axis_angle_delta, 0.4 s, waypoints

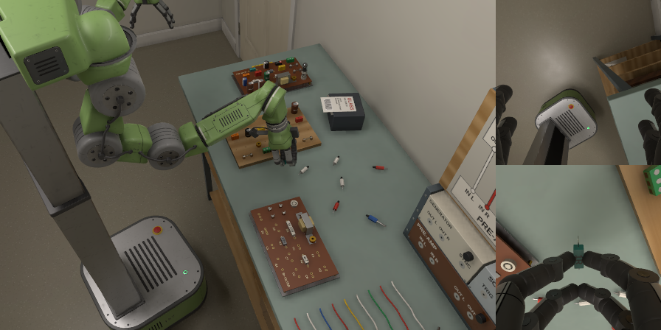R 489 -325 97, 19 -18 -97, 72 69 1, 5, tips 18 -10 147, 18 12 147, -18 5 146, -18 -6 146. L 439 447 191, 0 0 -100, 80 -59 0, 126, tips 18 74 147, 18 -74 147, -18 -74 147, -18 74 147. Base. Camera -102 -962 1124, 36 52 -77, 82 -58 -1

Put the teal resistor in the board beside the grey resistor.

right position: -6.2 -13.6 1.1; rotation: -0.02 0.02 -1.00 23.0; gripper: 0.0; thumb: 0.0 0.7 -0.3; index: 0.0 -1.1 -0.5; middle: 0.0 -0.8 -0.4; ring: 0.0 0.8 -0.4
left position: 0.2 0.0 -0.1; rotation: 0.21 0.95 -0.22 0.1
base: 0.0 0.0 0.0
